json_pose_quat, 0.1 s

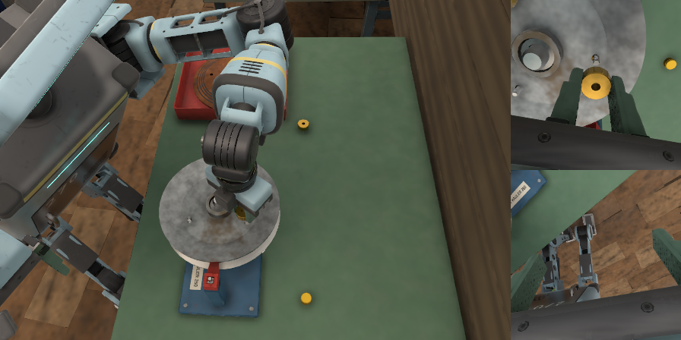R 354 -248 355, 0 0 -100, 0 -100 0, 110. L 479 74 191, 0 0 -100, 99 -17 0, 27. Base. Camera 712 -211 882, -31 45 -84, 87 49 -6
{"right": {"position": [0.354, -0.248, 0.355], "rotation": [0.000, 1.000, 0.000, 0.000], "gripper": 0.110}, "left": {"position": [0.479, 0.074, 0.191], "rotation": [0.001, -0.765, -0.644, -0.001], "gripper": 0.027}, "base": [0.000, 0.000, 0.000]}

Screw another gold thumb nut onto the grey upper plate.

{"right": {"position": [0.354, -0.247, 0.355]}, "left": {"rotation": [0.000, -0.766, -0.643, -0.001], "gripper": 0.001}}
